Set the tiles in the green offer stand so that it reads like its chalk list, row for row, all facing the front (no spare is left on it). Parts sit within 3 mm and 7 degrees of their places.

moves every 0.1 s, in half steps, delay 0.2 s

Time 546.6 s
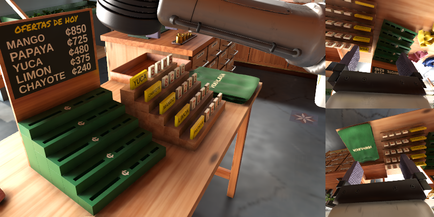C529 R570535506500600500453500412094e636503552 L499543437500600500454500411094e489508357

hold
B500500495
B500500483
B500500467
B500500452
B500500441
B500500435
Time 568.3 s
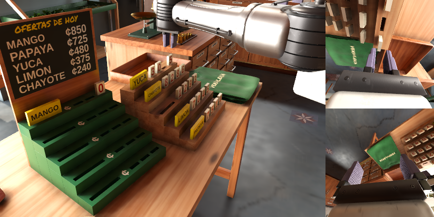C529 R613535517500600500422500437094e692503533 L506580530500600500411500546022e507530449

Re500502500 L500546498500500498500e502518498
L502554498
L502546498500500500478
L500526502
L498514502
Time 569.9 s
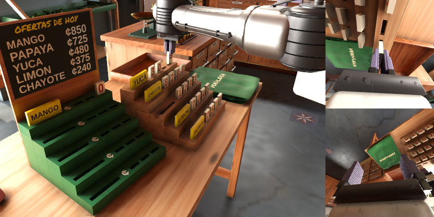C529 R613535517500600500422500437094e692503533 L505583529499600501412499547009e504532446

L458454421503504503500
L450464417501504504500
L446470416501506504500
L442478417503506505500
L440484417503504505500e453486412
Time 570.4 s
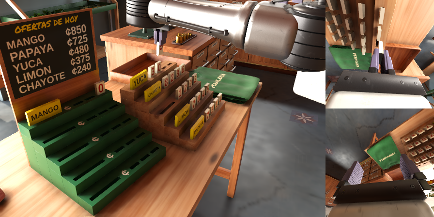C529 R613535517500600500422500437094e692503532 L493570508495600504414494551009e486523425

L438490416501504504500e460490415
L436492418501504504500e466496415
L438494418501504504500e471496410
L440496417501504504500e476500413
L441496419503504503500e481504414
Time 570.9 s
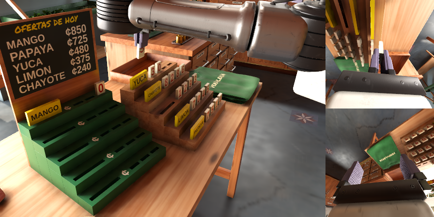C529 R613536517500600500422500437094e692504532 L476567485491599507417489554009e475521400

L438500418503504503500e486500411
L436506418501504504500
L435510420501504504500
L434516425
L433526429500502502500
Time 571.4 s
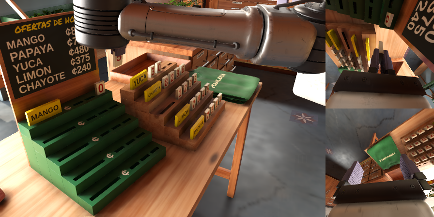C529 R613535517500600500422500437094e692504532 L459568462488599509419485557009e472523377

L435540439503502503500
L442554454503502503500
L459562474500502502500e501516485
L476562493
L488548503
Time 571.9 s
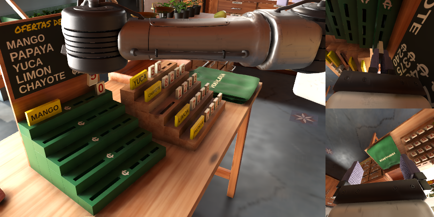C529 R613535517500600500422500437094e692503532 L443580448486598511421482559009e472528365

L497532503
L498514502
hold
hold
hold
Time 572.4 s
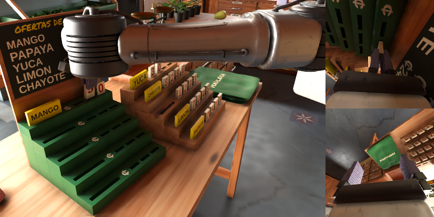C529 R613535517500600500422500437094e692503533 L441588448486598511421482559009e472530366

L502502500
L500506502502500500500
L500508502
L500508502500500498500
L498508502
L498510502497500497500
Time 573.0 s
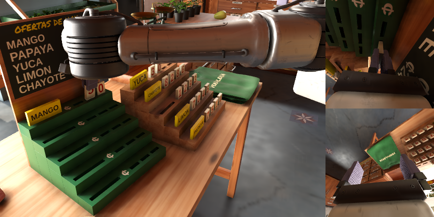C529 R613535517500600500422500437094e692503533 L442589449486598511421482559009e472531366

L498510502497500495500
L498508502497500497500
L498506502498500498500
L500504502500500498500
hold
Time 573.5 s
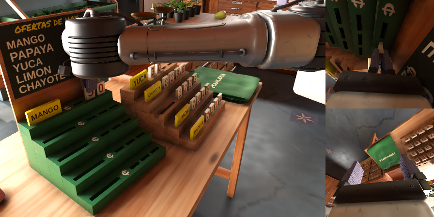C529 R613535517500600500422500437094e692503533 L441591449489599508420487559009e472532369

hold
L500500500500500500513
hold
hold
hold
hold
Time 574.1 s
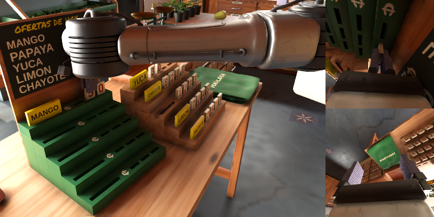C529 R613535517500600500422500437094e692503533 L441591449490599508421487559009e472532369

hold
hold
hold
L504480499
L513458501500498500500
L539452518500496498500
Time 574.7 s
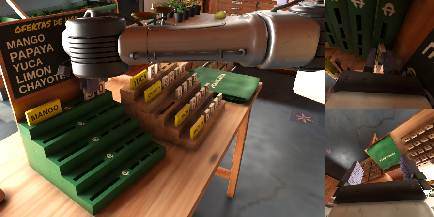C529 R613535517500600500422500437094e692503533 L441591449490599508420487559022e472531369

L566458538497494495500e497480523
L581466549497492495500e499480539
L584472553497494495500e500486543
L583482557497494495500e501492557
L580490564497494495500e503496567
